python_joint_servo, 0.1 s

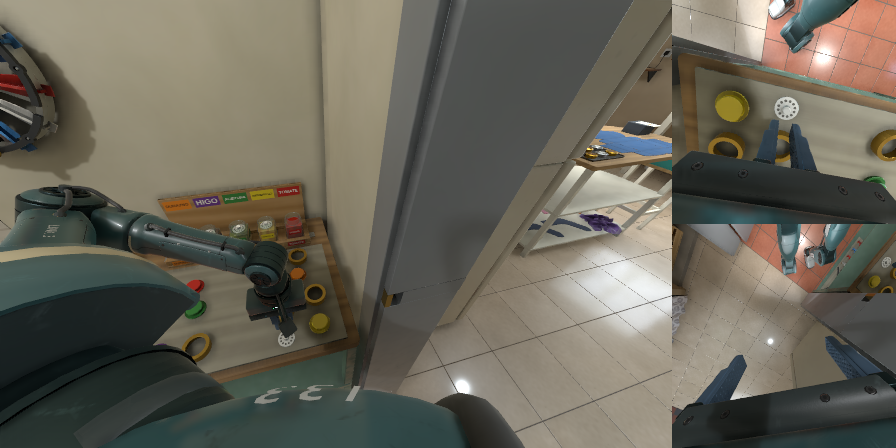R joints -21 134 55 105 136 -99 49, 348 -229 1291, 0 0 -100, 0 100 0, 110. L joints 62 74 -94 137 61 -76 109, 268 267 883, -1 1 -100, -67 74 1, 16. Torso joints 455. Base. Head 29 40. Camera 104 40 1393, 67 37 -64, 48 -88 0
right.servo_j([-0.369, 2.341, 0.956, 1.840, 2.381, -1.725, 0.847])
right.gripper.move(0.110)
left.servo_j([1.075, 1.294, -1.646, 2.386, 1.062, -1.318, 1.908])
left.gripper.move(0.016)
torso.move(0.455)
base.move(0.000, 0.000, 0.000)
head.move(0.498, 0.701)

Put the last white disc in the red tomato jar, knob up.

left.servo_j([1.042, 1.261, -1.663, 2.394, 1.012, -1.313, 1.959])
